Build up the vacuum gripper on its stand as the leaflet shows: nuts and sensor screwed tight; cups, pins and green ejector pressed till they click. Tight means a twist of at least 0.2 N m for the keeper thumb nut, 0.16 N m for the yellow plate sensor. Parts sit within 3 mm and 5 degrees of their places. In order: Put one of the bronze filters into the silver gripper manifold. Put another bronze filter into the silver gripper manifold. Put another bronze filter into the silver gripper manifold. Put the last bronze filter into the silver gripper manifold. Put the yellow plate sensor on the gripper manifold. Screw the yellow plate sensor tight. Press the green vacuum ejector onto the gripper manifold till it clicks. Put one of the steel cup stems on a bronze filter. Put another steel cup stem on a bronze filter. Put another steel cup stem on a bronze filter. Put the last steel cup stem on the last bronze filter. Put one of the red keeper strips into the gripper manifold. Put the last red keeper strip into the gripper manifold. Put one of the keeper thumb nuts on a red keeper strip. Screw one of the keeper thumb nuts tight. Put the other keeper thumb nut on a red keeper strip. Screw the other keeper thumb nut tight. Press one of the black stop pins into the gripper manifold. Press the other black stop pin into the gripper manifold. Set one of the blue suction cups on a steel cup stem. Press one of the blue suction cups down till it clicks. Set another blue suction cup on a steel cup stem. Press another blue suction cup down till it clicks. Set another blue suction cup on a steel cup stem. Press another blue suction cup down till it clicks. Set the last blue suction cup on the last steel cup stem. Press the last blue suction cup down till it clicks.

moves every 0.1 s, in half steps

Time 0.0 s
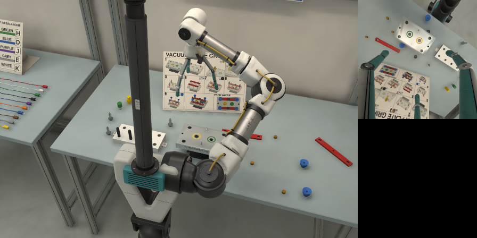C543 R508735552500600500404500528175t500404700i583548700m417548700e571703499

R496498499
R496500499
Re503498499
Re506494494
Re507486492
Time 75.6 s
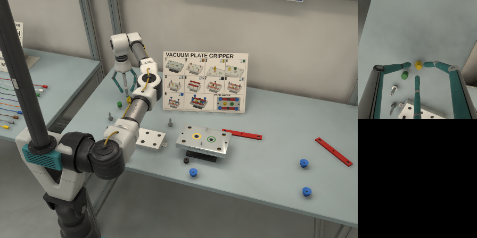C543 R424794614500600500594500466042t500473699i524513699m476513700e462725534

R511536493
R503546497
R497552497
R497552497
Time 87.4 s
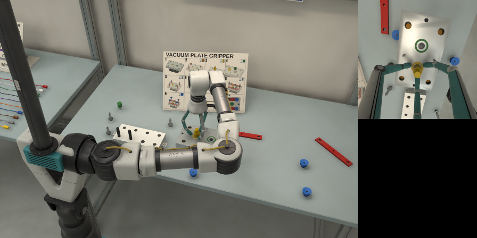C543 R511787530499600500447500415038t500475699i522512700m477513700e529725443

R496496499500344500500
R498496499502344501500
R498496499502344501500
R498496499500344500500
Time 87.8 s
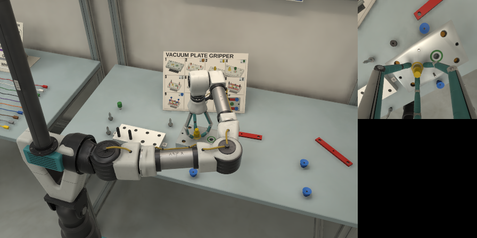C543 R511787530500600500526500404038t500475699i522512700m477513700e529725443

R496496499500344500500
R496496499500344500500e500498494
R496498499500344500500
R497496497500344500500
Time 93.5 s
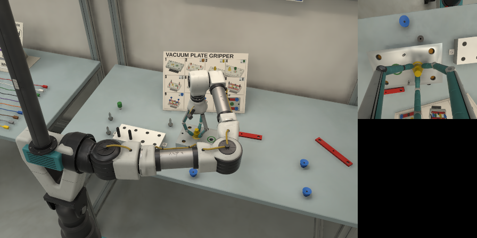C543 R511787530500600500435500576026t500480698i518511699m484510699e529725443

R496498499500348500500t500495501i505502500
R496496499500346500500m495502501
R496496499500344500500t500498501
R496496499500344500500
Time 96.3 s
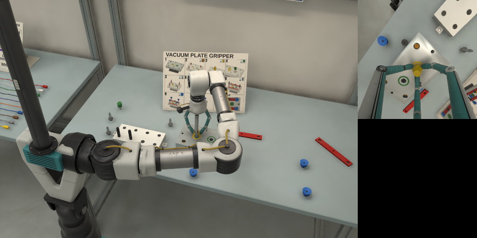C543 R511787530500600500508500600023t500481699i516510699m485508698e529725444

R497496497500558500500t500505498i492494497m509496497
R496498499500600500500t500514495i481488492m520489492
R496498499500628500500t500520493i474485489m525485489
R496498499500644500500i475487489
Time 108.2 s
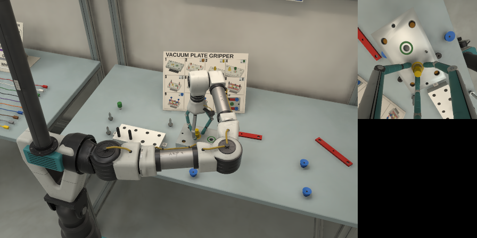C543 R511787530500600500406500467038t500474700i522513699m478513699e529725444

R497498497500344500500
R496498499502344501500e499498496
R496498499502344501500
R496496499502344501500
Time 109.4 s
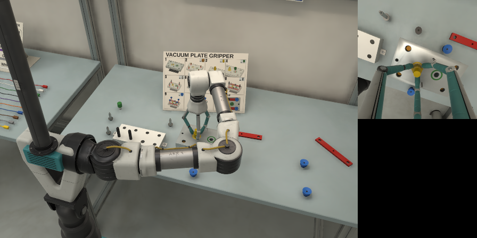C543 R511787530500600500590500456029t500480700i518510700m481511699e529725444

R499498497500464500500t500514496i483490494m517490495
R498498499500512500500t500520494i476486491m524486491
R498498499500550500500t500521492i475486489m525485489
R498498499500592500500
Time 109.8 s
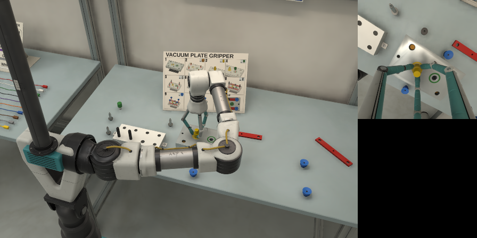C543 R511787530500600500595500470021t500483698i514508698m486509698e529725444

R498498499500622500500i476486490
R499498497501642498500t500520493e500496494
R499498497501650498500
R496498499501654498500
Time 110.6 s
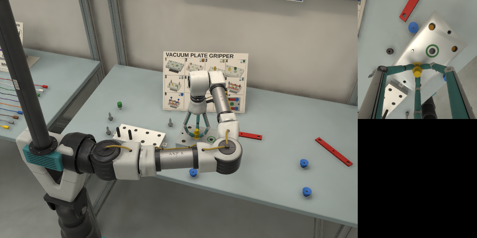C543 R511787530500600500476500403020t500483698i514508698m486510698e529725443

R498498499501654498500i475486489m524483489
R498498499501636498500i473488489m522481489
R501498498500612500500i471491489m518478490
R501498496500574500500i469494489m516476490
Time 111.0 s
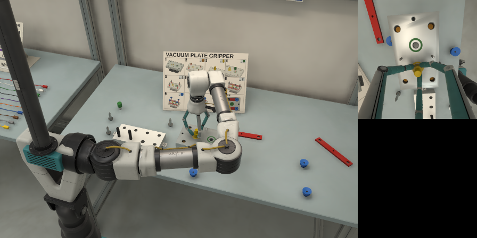C543 R511787530500600500420500440021t500484698i517503698m490514698e529725443

R499498497500542500500i469497489m515473490
Rt500518494i468500489m514471490
Ri468501489m513469489
Ri467502489m513468489
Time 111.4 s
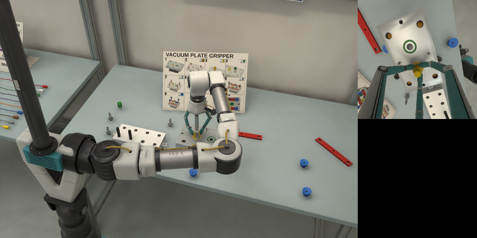C543 R511787530500600500408500461020t500484698i516502698m491515698e529725443

hold
R498498499500506500500t501519494i467503489m512466489
R498498499500528500500
R498498499500554500500t501519493i467504489
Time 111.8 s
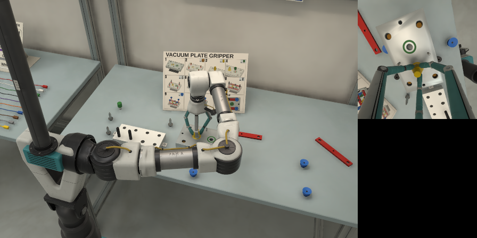C543 R511787529500600500407500463020t500484698i516503698m490514698e529725443

R497498501500576500500
R497498501500584500500
R497498503501566498500
hold
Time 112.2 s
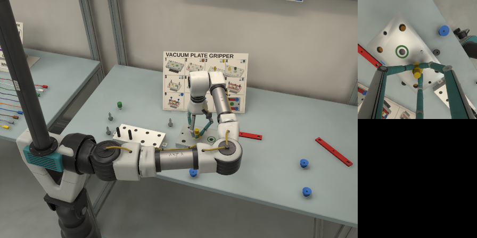C543 R511787529500600499400500501019t500485697i513502697m491517698e529726443

Rt501518494i470507490
hold
hold
R498496508502502501500
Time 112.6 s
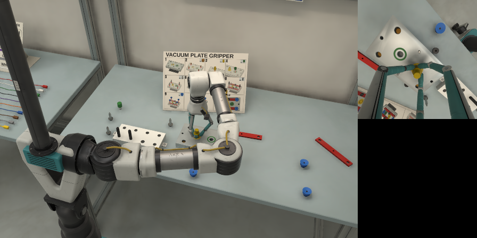C543 R511787529500600499400500508018t500485697i512501697m491517698e529726443

hold
Rt501517494m511464488
R496496507503504499500t501517494
R496496507503516499500t501517494
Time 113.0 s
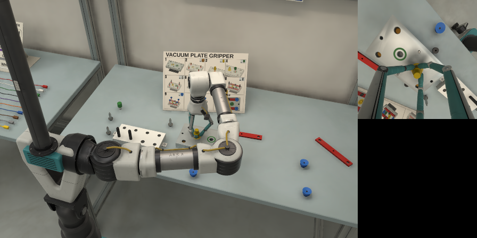C543 R511787529500600499400500509018t500485697i513501697m492517698e529726443

R493496508503530499500t501517494e499494502
R493496508500542500500t501517495e500494500
R493496508500548500500t501517494
R493496508502550501500t501518494
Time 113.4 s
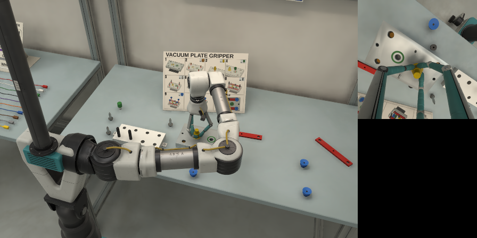C543 R511788529500600499404500529018t500485698i513498697m495517697e529725443

R493496508503550499500t502518494
R495494509503550499500t502518494m507463490
R496494511503548499500t502518494i473512492
R496494511502536501500t502518494
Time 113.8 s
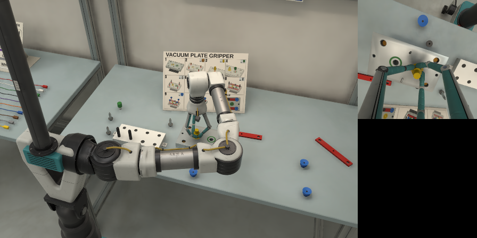C543 R510788529500600499413500550017t500485698i511495696m498518696e529725443

Rt502518494m504464491
Rt502519493
Rt502519494m502464492
Rt502519494i474515493
Rt502519493
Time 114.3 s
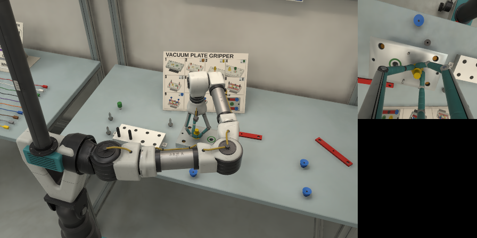C543 R510788529500600499418500557017t500485698i511494696m500517696e529725443

Rt501514495i482507495m504476494
Rt500505499i494502499m502493499
R497494510503498499500t500499500i500501500m499500500
Rt500499500i501502500m498501500
R496490507500500500500t500499499i500504500m496501500
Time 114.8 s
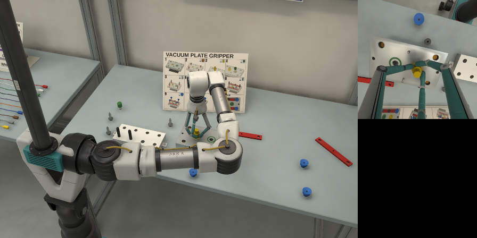C543 R510788529500600500418500557024t500481698i515491696m500519696e529725444

R496468505t500499500i500504500m496501501
R492442504t500496500i504509501m491501501
R479414512t500492501i509513502m486498503
R463404524t500491501i506519502m486496502
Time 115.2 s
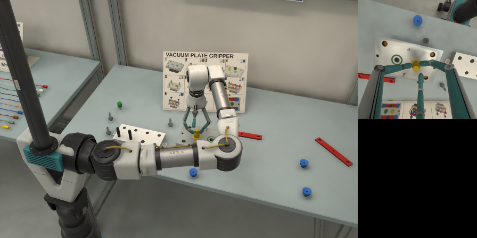C543 R509779531500600500418500558034t500474699i522503698m487518698e529724445

R433418546t500497501i503512502m490496502e494470567
R408438567500498500500t500501500i499506501m494497501
R387464580t500503500
R376480587m498499500
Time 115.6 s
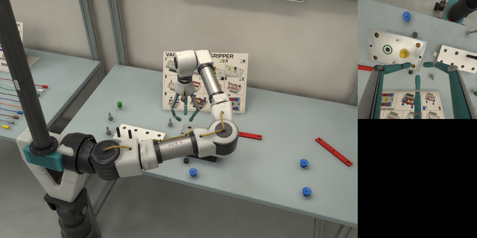C543 R498771539500600500418500557038t500474699i523512699m479514699e527719459

R374492588500498500500
R374500588
R374506588502496501500
R374510588
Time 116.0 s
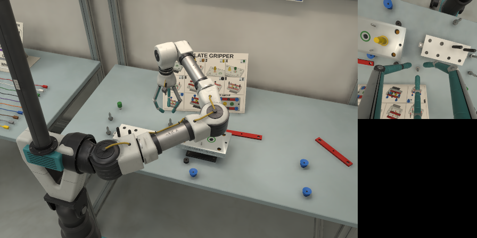C543 R477771555500600499417500556038t500474699i523512699m478513699e521717478

R374512588e441492614
R376516589
R376518589502498501500
R376520589
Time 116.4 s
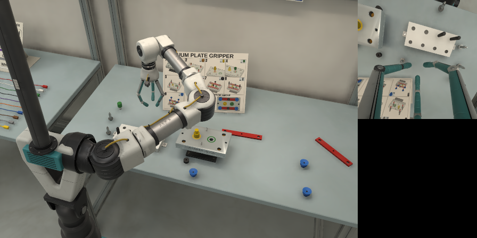C543 R458773569500600499417500555038t500474699i523512699m478513699e511716497

R376524587
R374526586503498499500
R374530586
R376532587503496499500
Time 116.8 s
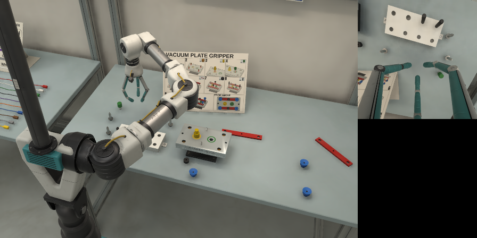C543 R439778582500600499416500554038t500474699i523512699m478513699e497717513

R378536588
R379540586
R382548582502498501500
R390556577
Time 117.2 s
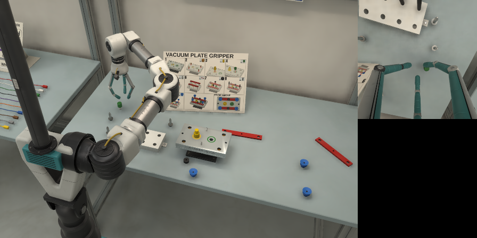C543 R421784596500600499415501553038t500474699i523512699m478513699e479719526

R412562560502498501500
R439560540
R466546521
R484528510
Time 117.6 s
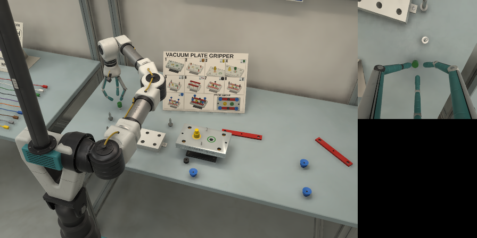C543 R412793603500600499415500553038t500474699i523512699m478513699e466724532

hold
hold
hold
hold
hold
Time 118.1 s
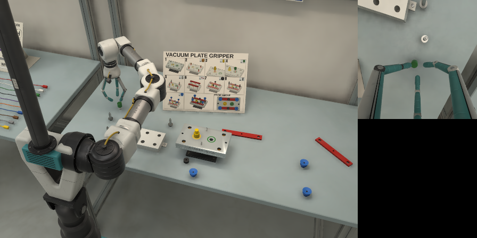C543 R411795603500600500415500553038t500474699i523512699m478513699e466725532

R506502494
R513508492
R515522492
R510534495
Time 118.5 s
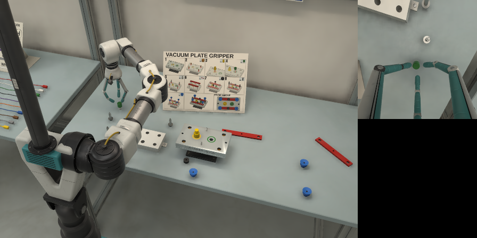C543 R413797602500600500415500553038t500474699i523512699m478513699e468725532

R503544497
R499544497t500502500i498499500m501499500
R499532497t500508500i493497500m506496500
R499518497500498500500t500511500i490495500m509494500
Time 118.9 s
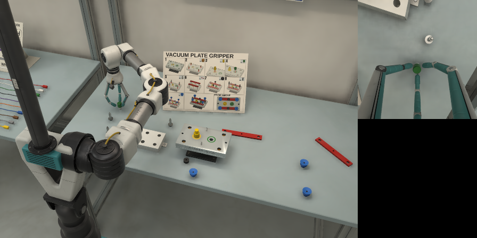C543 R413803602500600500415500553028t500480699i518510699m482511699e468729531

Rt500510500i491495500m509494500
R496500499500500500500t500504499i494497499m506497499
Rt500510496i487492495m513492495
R496500499t500517493i478487490m522488490
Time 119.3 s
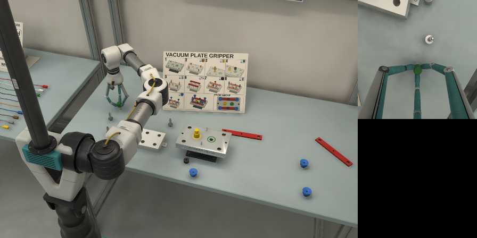C543 R413803602500600500415500552019t500484699i514508699m486508699e468729531

Rt500517493i478487490m522487490
hold
hold
hold
R507478492
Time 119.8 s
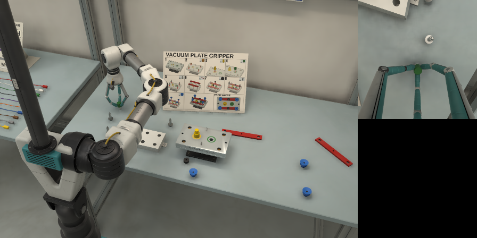C543 R413804602500600500415500553018t500486698i514508699m486508699e468729531

R520458483
R547438464
R574432446
R595434431
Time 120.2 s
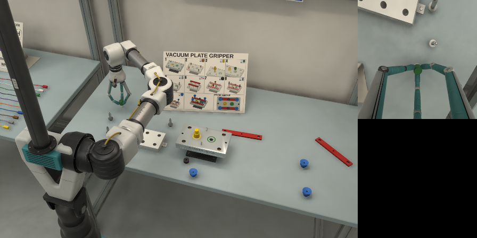C543 R417798599500600500415500553018t500486698i514508699m486508699e475726528

R608438423
R611442420
R612446418
R612448418
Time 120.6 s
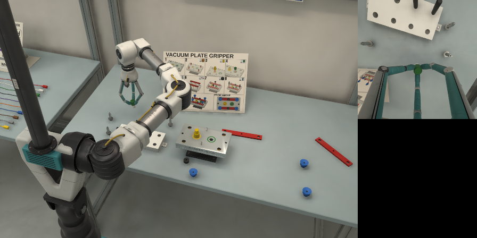C543 R436788587500600501415499553018t500486698i514508699m486508699e493722517

R612450418
R614454416t500515495i478486490e586480407
R614454416
R616456417
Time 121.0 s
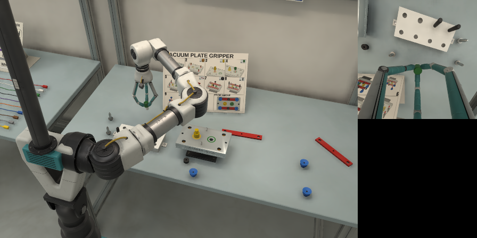C543 R455780574500600501415499553018t500485698i514508699m486508699e507719502

R615458414
R617460415
R617462415
R617464415
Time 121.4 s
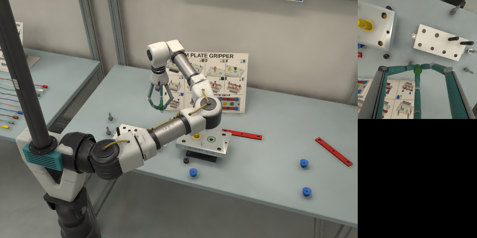C543 R473775561499600501415499553018t500485698i514508699m486508699e518718486

R617466415
R617468415
R617470415
R617474413
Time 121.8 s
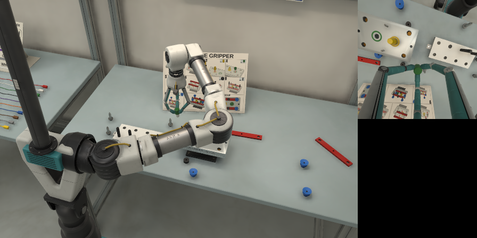C543 R492770549499600501415499553018t500485698i514508699m486508699e525718468

R617480413e524502390
R620486412
R619494414
R617508415
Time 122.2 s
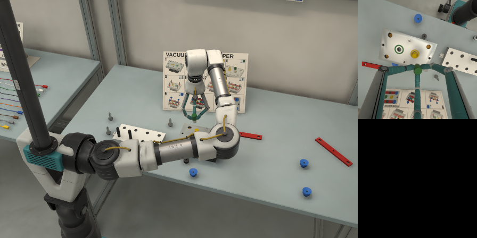C543 R511768535499600500415499552018t500485698i514508699m486508699e528719451

R609526421
R582544438
R551554459
R523544480499500497500
